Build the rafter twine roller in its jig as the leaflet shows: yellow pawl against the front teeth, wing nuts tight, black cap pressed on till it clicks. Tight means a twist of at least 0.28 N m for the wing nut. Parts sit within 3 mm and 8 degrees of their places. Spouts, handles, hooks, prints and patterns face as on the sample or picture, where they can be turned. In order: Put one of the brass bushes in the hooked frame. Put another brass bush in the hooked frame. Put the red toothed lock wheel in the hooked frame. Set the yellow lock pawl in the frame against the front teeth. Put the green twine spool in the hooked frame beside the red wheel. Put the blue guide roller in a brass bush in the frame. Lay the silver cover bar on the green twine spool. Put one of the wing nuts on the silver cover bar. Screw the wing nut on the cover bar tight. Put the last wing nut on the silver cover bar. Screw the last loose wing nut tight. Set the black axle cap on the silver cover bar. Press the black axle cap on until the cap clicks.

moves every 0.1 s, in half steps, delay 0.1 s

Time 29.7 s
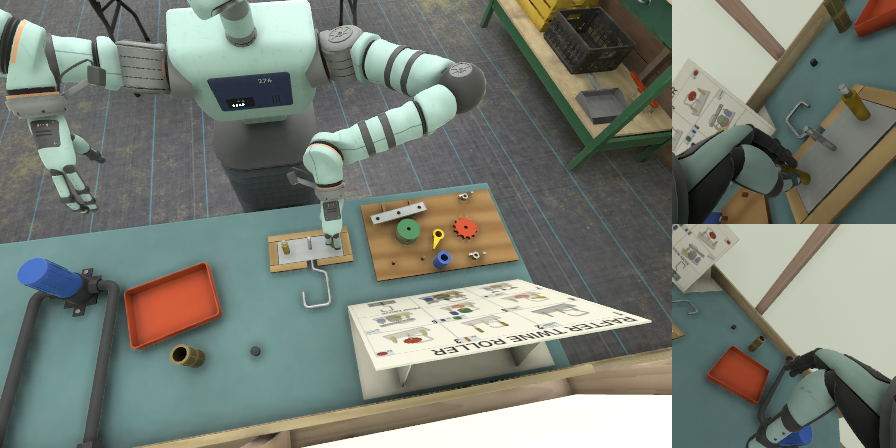C562 R401613327500600500517500401081t513490603i518589604m503590605e332589381 L501670330507600498484503599006t513470604i520454605m505449605e561605380

Lt499494499i500502500m500504499
Lt500501500i500501500m500501500
Li500499500m500499500
Lt500501500i500498500m500498500
Lt500502500i500497500m500498500
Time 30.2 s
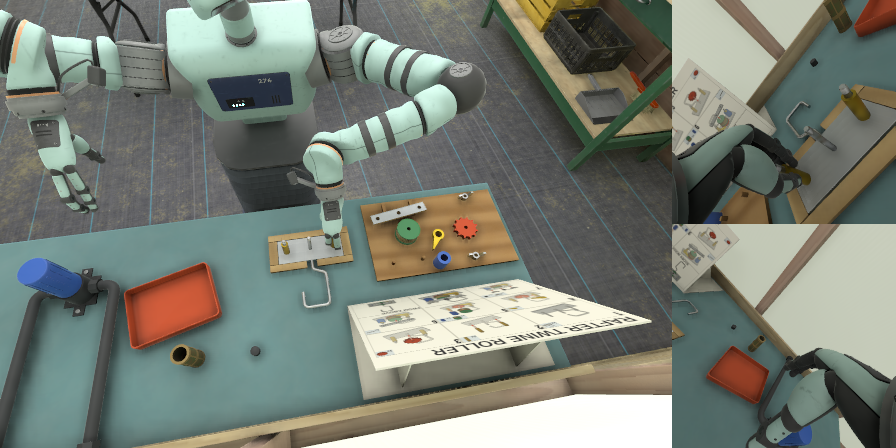C562 R401613327500600500517500401081t513490603i518589604m503590605e332589381 L501670330507600498483503599010t513472605i520453606m504448606e561605380

Lt500503500i500497500m500497500
Lt500508500i500489500m500492500
Lt500513500i500485500m500487500
Lt499516500i500482500m501484500
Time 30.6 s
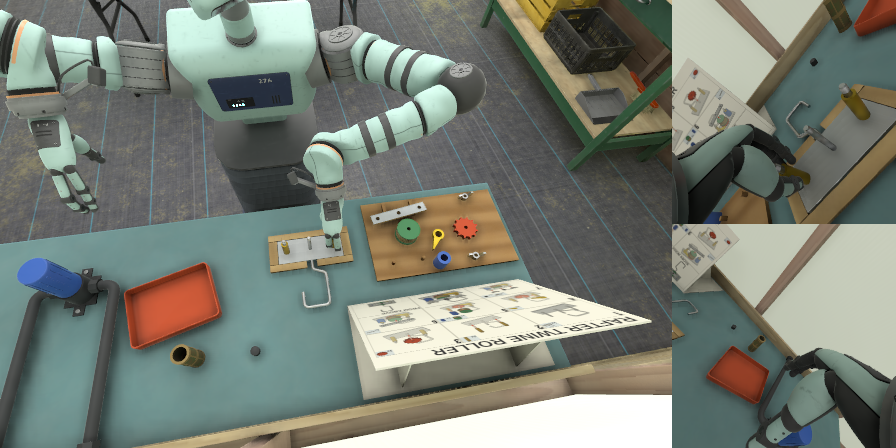C562 R401613327500600500517500401081t513490603i518589604m503590605e332589381 L501670330507600498483503599022t513478605i520445606m505442606e561605380

Lt499518500i500482500m501483500
Lt500517500i500483500m501484500
Lm500491499
hold
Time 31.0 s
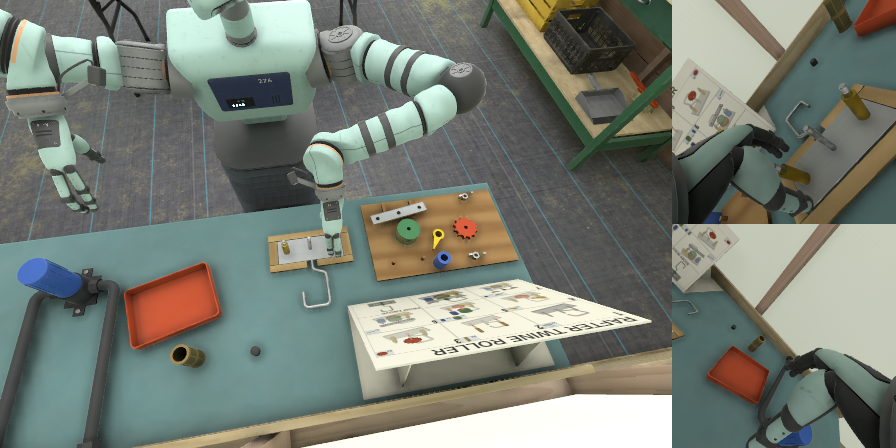C562 R401613327500600500517500401081t513490603i518589604m503590605e332589381 L501670330507600498484503599064t513498605i520423606m506421606e561605380

hold
L501496503
hold
L499486502
L499470502
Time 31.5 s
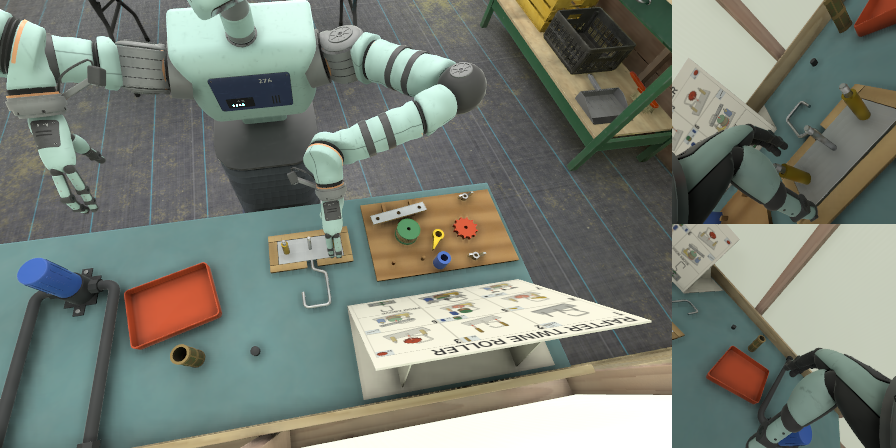C562 R401613327500600500517500401081t513490603i518589604m503590605e332589381 L501670330507600498484503599070t513502605i520420606m505420605e561605380

L501450503
L506428502
L528432507
L560458511499502502500
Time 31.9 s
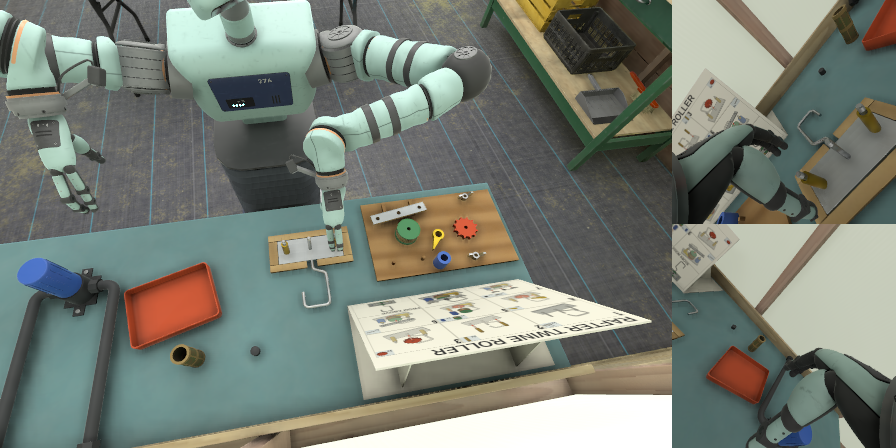C562 R401613327500600500517500401081t513490603i518589604m503590605e332589381 L503657330507600498484503599070t513502605i520420606m505420605e564598386

L587484515
L598502517501500503500
L601512516501502503500
L601512516
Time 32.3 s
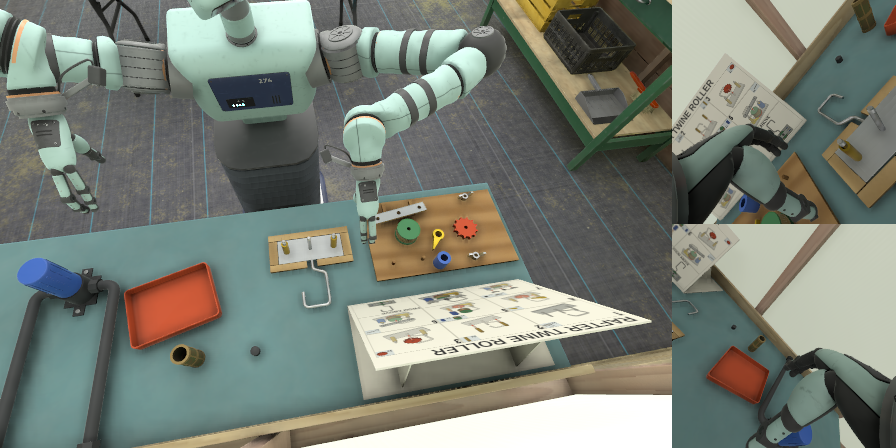C562 R401613327500600500517500401081t513490603i518589604m503590605e332589381 L524657333505600498485502599070t513502605i520420606m505420605e575601405

L600512518501500503500
L598512517501500503500
L599512516500502500500
L599512516500502500500
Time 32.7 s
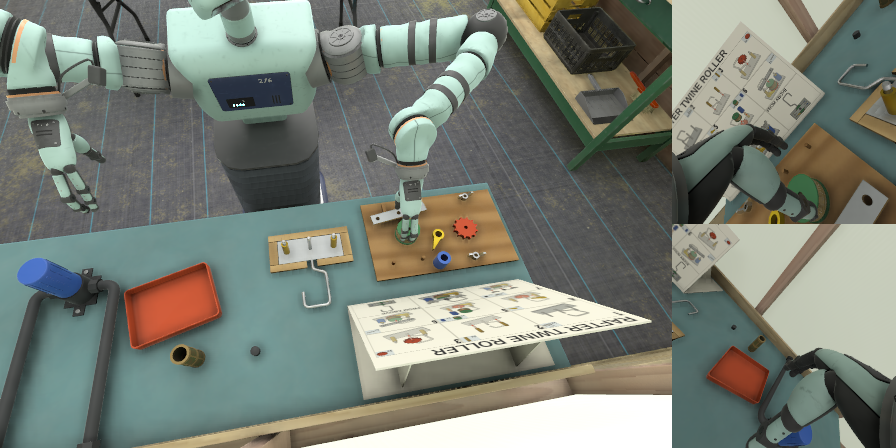C562 R401613327500600500517500401081t513490603i518589604m503590605e332589381 L543659336503600498486502599070t513502605i520420606m505420605e580603419

L599512516501502503500
L598512517
L598510517
L598510517502502501500
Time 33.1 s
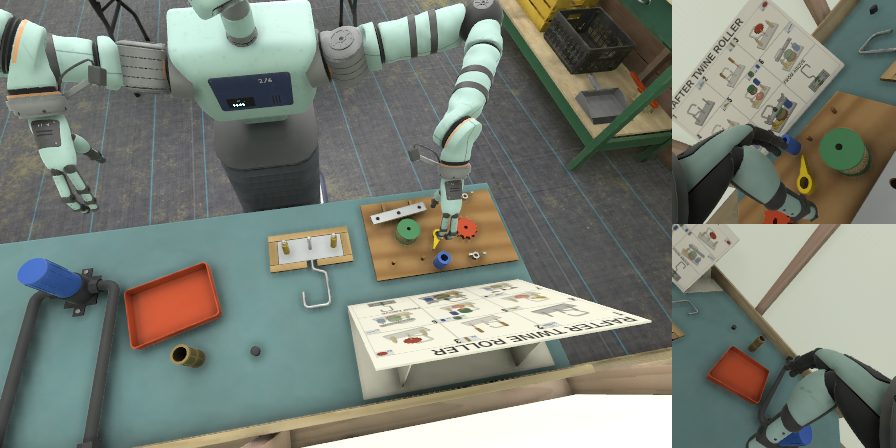C562 R401613327500600500517500401081t513490603i518589604m503590605e332589381 L565663340501600499487501599070t513502605i520420606m505420605e580603432

L591516515
L578522514500502500500
L552524510
L522522504500500500500
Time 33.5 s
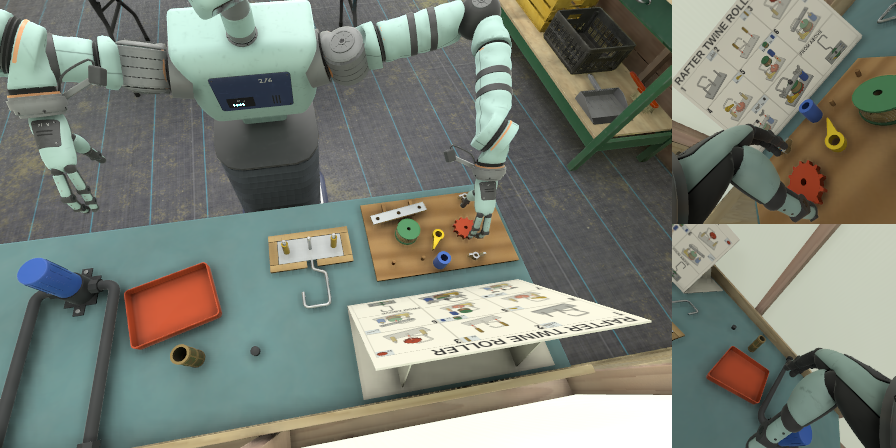C562 R401613327500600500517500401081t513490603i518589604m503590605e332589381 L584667342500600500488500599070t513502605i520420606m505420605e580603437

L503514503
hold
hold
hold
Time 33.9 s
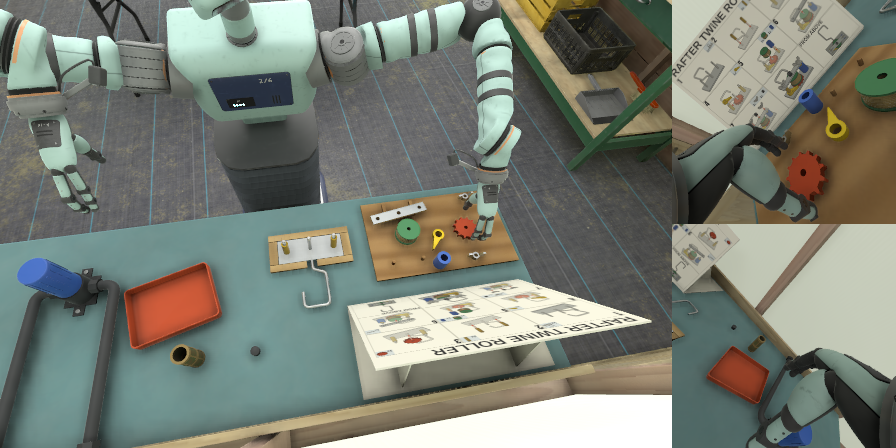C562 R401613327500600500517500401081t513490603i518589604m503590605e332589381 L585670343500600500488500599070t513502605i520420606m505420605e580603436

hold
hold
L496496500
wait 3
L497506501
